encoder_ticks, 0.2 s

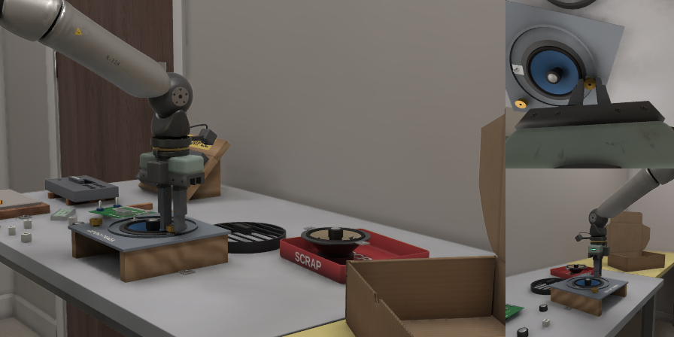R joints 25 5 20 117 -2 59 161, 434 -41 79, 0 0 -100, 25 -97 0, 21. Torso joints 361. Camera -320 -1270 408, 60 79 -16, 80 -60 0
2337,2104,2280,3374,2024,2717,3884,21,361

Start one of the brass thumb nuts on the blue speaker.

2336,2104,2280,3377,2024,2714,3884,36,361
